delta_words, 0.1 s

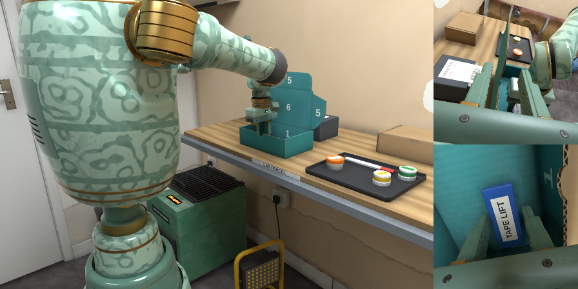R 143 358 1112, 1 100 -1, -80 0 -60, 42. L 162 128 1242, 55 27 -79, -82 -2 -58, 34. Base. Camera 396, -2 31 95, 100 5 0

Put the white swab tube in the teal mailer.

R up 10 tipaway 0 open 6 L right 0 B500500500
